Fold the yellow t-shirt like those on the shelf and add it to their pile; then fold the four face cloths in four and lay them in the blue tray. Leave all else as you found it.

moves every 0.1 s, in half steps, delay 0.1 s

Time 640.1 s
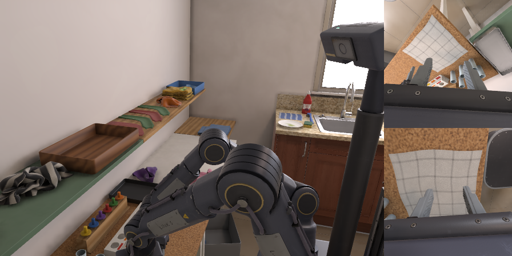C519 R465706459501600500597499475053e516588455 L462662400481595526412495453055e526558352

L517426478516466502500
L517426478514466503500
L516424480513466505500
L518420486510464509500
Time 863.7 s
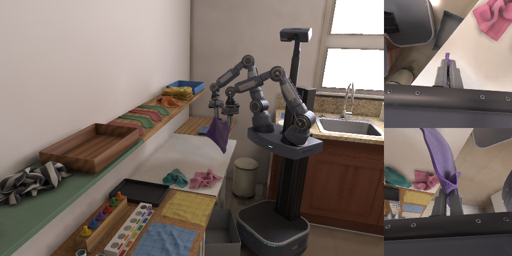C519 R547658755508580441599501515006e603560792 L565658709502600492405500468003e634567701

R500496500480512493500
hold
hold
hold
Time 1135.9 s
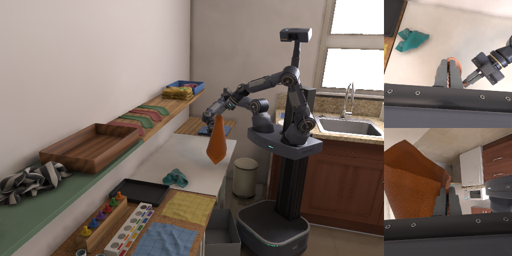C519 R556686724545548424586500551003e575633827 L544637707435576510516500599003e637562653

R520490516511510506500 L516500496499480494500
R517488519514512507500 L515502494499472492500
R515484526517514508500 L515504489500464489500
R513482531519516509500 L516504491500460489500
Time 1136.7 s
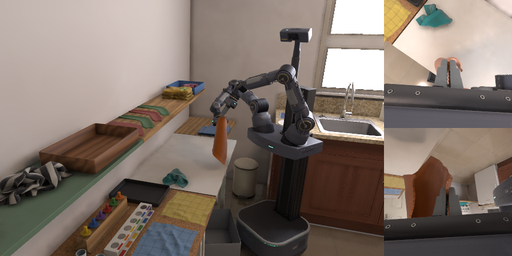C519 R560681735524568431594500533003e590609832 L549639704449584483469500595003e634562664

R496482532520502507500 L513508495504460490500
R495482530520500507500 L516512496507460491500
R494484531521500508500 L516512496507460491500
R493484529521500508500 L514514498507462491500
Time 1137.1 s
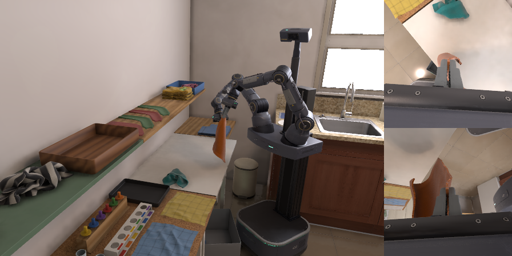C519 R558677743519580443595500532003e594597828 L552642703463589473440500580003e630564669

R489484531520500507500 L515516500507460491500
R487486530520502507500 L517518499508460492500
R486486528520502507500 L518518501508460492500
R485486526521500508500e506454469 L517520504509462492500
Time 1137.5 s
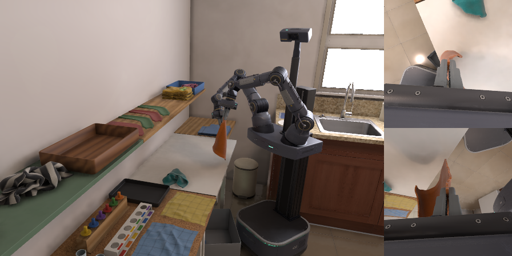C519 R555675748515587454595500532003e597588823 L554646703475592469423500563003e626567673

R484486524520500507500e502458469 L518522506510462493500
R482488523520500507500 L518524506511460495500
R482488523520500507500 L518526507509460496500
R482488523521500508500 L519526509509460496500
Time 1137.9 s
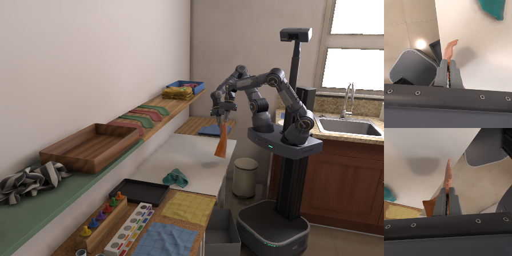C519 R551672754511594469595500532003e597580817 L558652705489595471407500536003e623569676

R481488521521500508500 L519526509511460495500
R480490519521500508500 L519528509512460497500
R479490518520502507500 L518530512513460499500
R482490519520502507500 L515530515513460499500
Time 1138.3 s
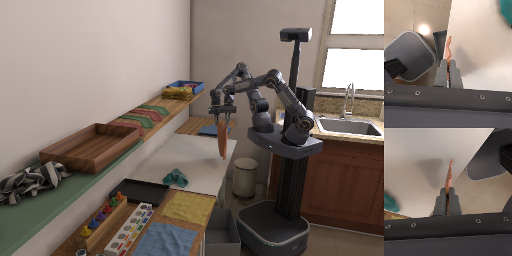C519 R547671757506598481595500532003e596575812 L560657707497597476401500513003e621571677

R486490519521500508500 L513532514513460499500
R493490518521500508500 L507532512511462500500
R497492519520500507500 L503532512512462502500
R499492518520500507500 L500532511512460503500
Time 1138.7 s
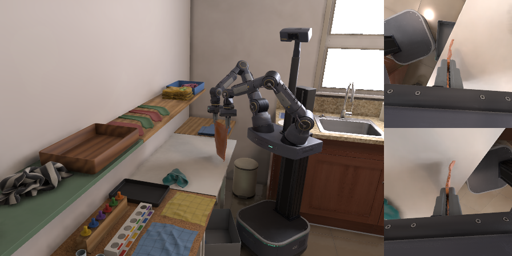C519 R544669762501600497595500532003e596571806 L561665710503599485402500481003e618574677

R498492516520500507500 L500532511512462503500
R500492511 L501520506507476501500
R502496504505500502500 L502506504503490501500
L502498499
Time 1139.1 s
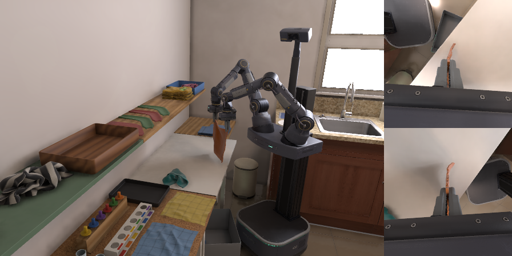C519 R544668764498600505595500532003e596569804 L561668711504599490406501467003e617575677

hold
hold
hold
hold
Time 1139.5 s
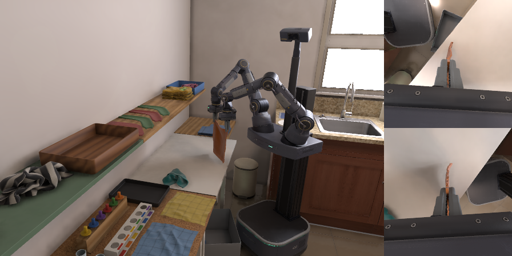C519 R544668764498600505595500533003e596569804 L561668711504599490405500467003e617575677

R504498498
hold
hold
hold
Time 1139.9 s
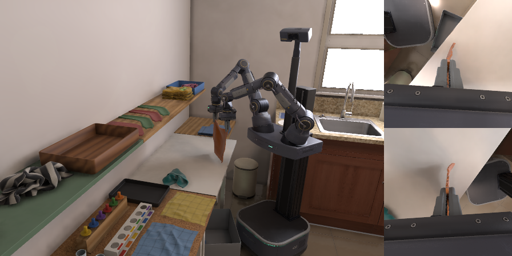C519 R544668763498600505595500533003e596569804 L561668711504599490405500467003e617575677

hold
hold
hold
hold
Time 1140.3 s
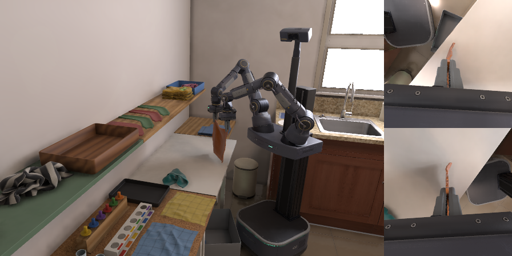C519 R544668763498600505595500533003e596569804 L561668711504599490405500467003e617575677

hold
hold
hold
hold
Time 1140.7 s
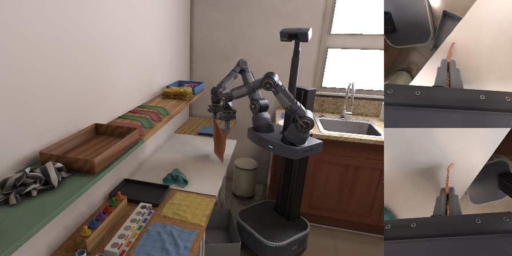C519 R544668763498600505595500533003e596569804 L561668711504599490405500467003e617575677

hold
hold
hold
hold
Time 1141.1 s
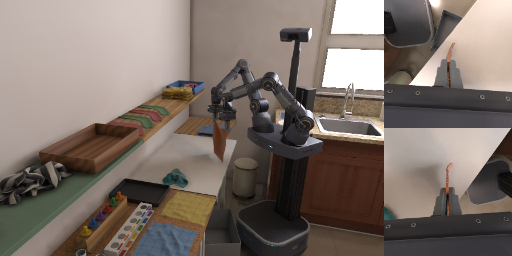C519 R544668763498600505595500533003e596569804 L561668711504599490405500467003e617575677

hold
R501506502 L506506498
R502516504 L506516493
R501520506 L505522491
R501518506 L503520492
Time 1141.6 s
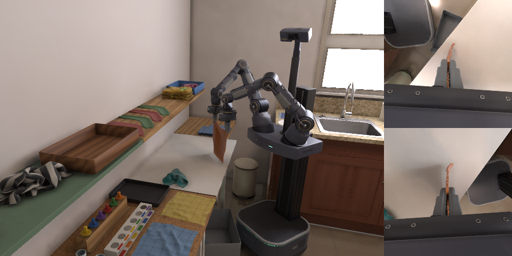C519 R543672764498600505595500533003e594570805 L562672710504599490405500467003e616575676

R502510504 L505512496
R503504501
L504498498
hold
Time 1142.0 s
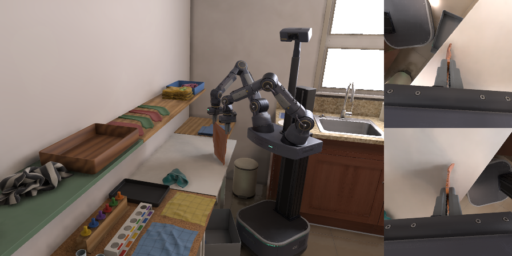C519 R543673765498600505595500533003e593571806 L562673710504599490405500467003e616576676

hold
hold
hold
hold
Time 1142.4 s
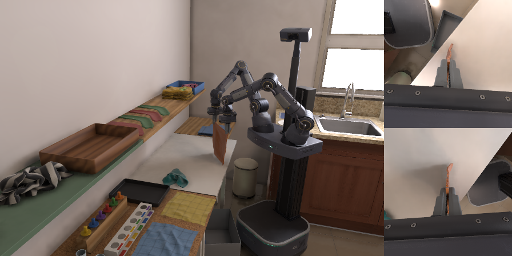C519 R543673765498600505595500533003e593571806 L562673710504599490405500467003e616576676

hold
hold
hold
hold
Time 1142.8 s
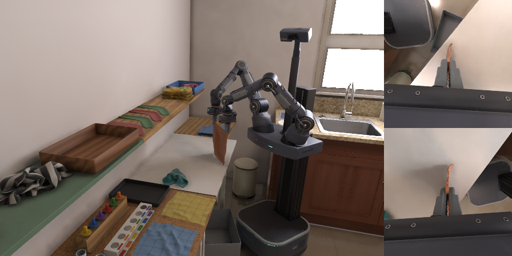C519 R543673765498600505595500533003e593571806 L562673710504599490405500467003e616576676

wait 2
R495508498 L496510495
R487518495 L488520492
R477520492e467524505 L478520490
R472512490501502502500 L473514488499500503500
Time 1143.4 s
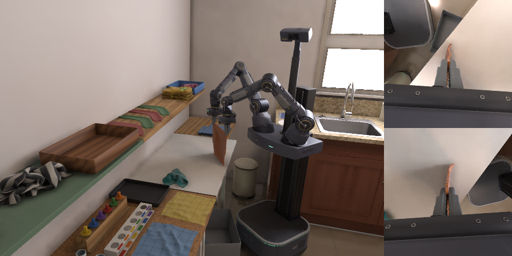C519 R541675764498600505595500533003e589575807 L560675709504599490405500467003e613578676

R471510488499500503500 L470510487
R471510488500500504500 L471510488499500503500
R472514490500500504500 L474516489497500503500
R474518489500502504500 L476520489498500505500
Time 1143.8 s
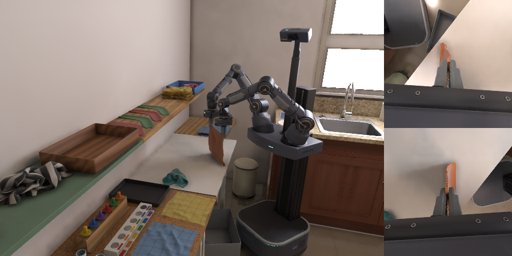C519 R535678762497600504595502532003e583580808 L553678707502599490405499468003e610582677

R476520491498500505500 L476522489498500505500
R476522491498500505500 L475522487499500507500
R474524489499500507500e471534508 L474524489499500507500
R469528489499502507500e467546514 L470528487499498507500
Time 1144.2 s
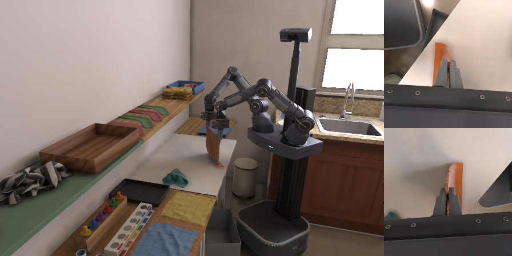C519 R529683760494600503594505533003e577585809 L548683705499599488405495468003e607586678

R467530488497500508500e466550512 L469532487498498505500
R469530487499500507500e470548511 L469532487497500508500
R467530488499500507500e470552511 L468530486497500508500
R467530488499500507500e471552508 L468530486497500508500
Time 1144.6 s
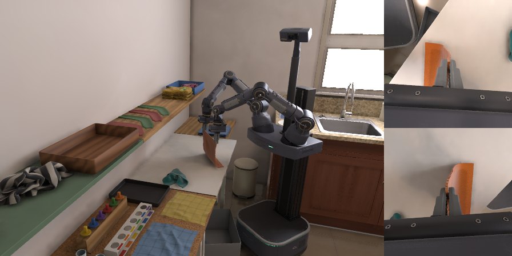C519 R521690757489599502594510532003e571596811 L540690702494599487406490468003e604592679

R464532487497500508500e473552507 L464532487497500508500
R464536487496500510500e475556507 L466536486497500508500
R463538485496500510500e475554502 L463538485498500510500
R461538486497500512500e474548496 L462540483497500512500
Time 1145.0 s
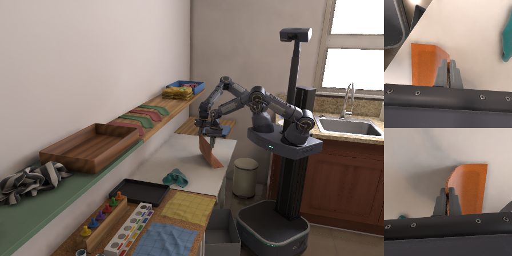C519 R514697755484599500593515532003e565607812 L533697700490598485406485468003e600600680

R461536486498500512500e477550497 L462538483496500510500
R464534487498502510500e482556503 L463534485496500510500
R479522492e488544503 L478522490
R492506497499500503500
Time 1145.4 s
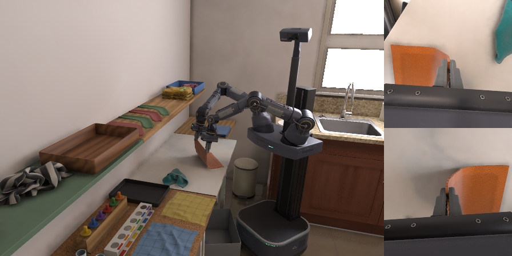C519 R506705752478598498593522531003e561617812 L525705697483597483408478468003e597607682

hold
hold
hold
hold
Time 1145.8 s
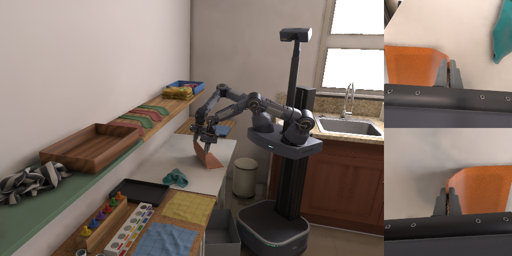C519 R506705752478597498592522531003e561617812 L525705697483597483408478468003e597607682

hold
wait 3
R513500505500500504500 L510502502499500503500
R524504509 L518506507500500504500
R530508513498500505500 L523508512498500505500
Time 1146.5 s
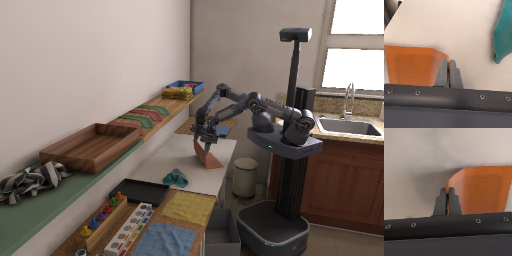C519 R508706753476597497592524531003e563616813 L526706698481597483408477468003e598606682

R527508512498500505500 L524508511498500505500
R532512514498500505500 L531512511498500505500
R539514514498500505500 L538516512498500505500
R544518516498500505500 L543518514498500505500
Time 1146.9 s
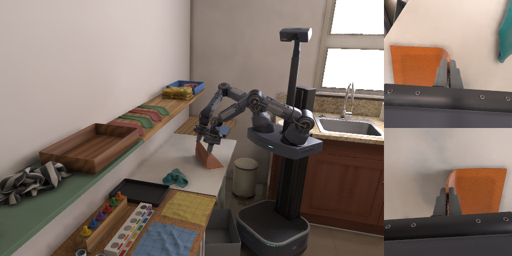C519 R515709756472596496591527531003e567616817 L533709701478596481409473469003e599602686

R542518517498500505500 L542518517498500505500
R542520517500500504500 L542518517498500505500
R541520515500500504500 L541520515498500505500
R538524512499502507500 L540524511498500505500
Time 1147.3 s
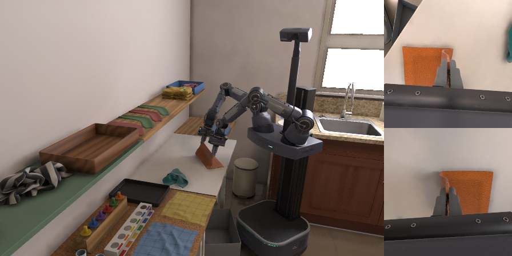C519 R523713759469595495590531531003e571617822 L541713704474595480410469469003e602599692

R533526512497502508500 L534528509498498505500
R531530511499500507500 L533532510498500505500
R531532511499500507500 L532530508499500507500
R530530509499500507500 L532530508499500507500
